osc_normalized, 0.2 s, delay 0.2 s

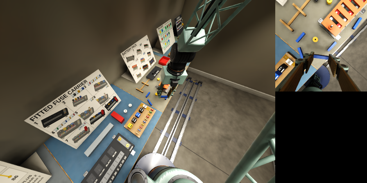R 479 308 947, 0 1 -100, 57 -82 0, 57. Base. Camera 41 252 1513, 50 34 -80, 57 -82 0

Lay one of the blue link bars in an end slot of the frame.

[0.310, 0.058, 0.088, -0.008, 0.000, -0.159, 0.45, 0.000, 0.000, 0.000]
